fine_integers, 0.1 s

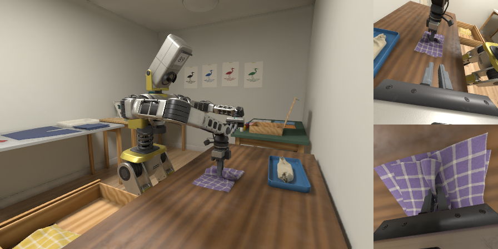R 420 -41 827, 0 0 -100, 7 100 0, 10. L 391 267 967, -1 -87 -50, -100 1 0, 14. Base. Camera 666 -860 1203, -46 87 -17, 89 46 0
42005,-4135,82703,1134,31388,61,957,39079,26692,96682,15679,-15908,9138,1396,0,0,0

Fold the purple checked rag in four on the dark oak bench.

42005,-4137,82724,1139,31392,62,2957,39104,26683,96672,15676,-15909,9141,1396,-11,-1,-1
